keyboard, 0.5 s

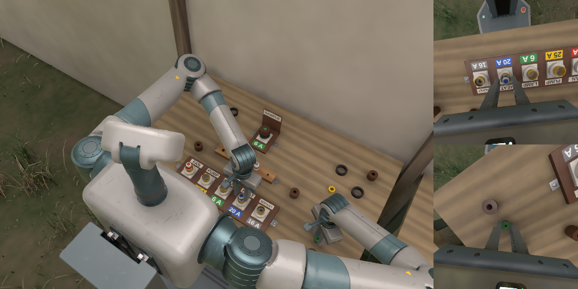R 314 1269 461, 0 100 0, -28 0 96, 24. L 41 1214 615, 0 100 0, -83 0 56, 33. Base. Camera 1292, -4 82 57, 100 4 0

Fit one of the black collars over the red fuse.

R> a62 r56 w37 x24 L> a5 r8 w108 q11 z32
